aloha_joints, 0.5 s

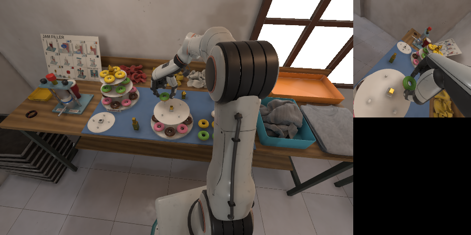R joints 8 21 93 20 73 -114, 638 57 172, -1 0 -100, 38 92 -1, 31, tips 21 29 176, 21 100 177, 9 62 97, -14 58 86, -31 57 78. Torso joints 463. Base. Camera 17 139 726, 63 -15 -76, -23 -97 0
[0.136, 0.369, 1.631, 0.357, 1.283, -1.995, 0.23, 0.021, 0.029, 0.176, 0.021, 0.100, 0.177, 0.009, 0.062, 0.097, -0.014, 0.058, 0.086, -0.031, 0.057, 0.078, 0.463, 0.000, 0.000, 0.000]

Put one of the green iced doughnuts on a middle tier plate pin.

[0.136, 0.366, 1.643, 0.376, 1.264, -2.003, 0.19, 0.022, 0.032, 0.176, 0.021, 0.098, 0.178, 0.009, 0.062, 0.097, -0.015, 0.059, 0.086, -0.030, 0.057, 0.078, 0.463, 0.000, 0.000, 0.000]
